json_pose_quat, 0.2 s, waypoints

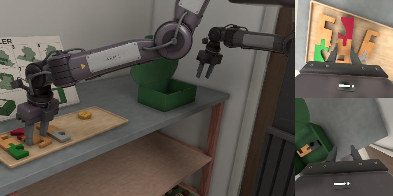R 442 -233 116, 24 0 -97, -26 -96 -6, 44. L 380 583 20, 18 7 -98, 39 -92 0, 40. Base. Camera -387 810 422, 72 -61 -32, -62 -78 8
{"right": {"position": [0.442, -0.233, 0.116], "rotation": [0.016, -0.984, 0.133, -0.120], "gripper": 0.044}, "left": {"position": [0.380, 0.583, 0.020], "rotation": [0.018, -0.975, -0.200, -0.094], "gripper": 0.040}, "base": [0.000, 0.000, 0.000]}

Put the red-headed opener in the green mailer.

{"left": {"position": [0.380, 0.583, 0.019], "gripper": 0.030}}
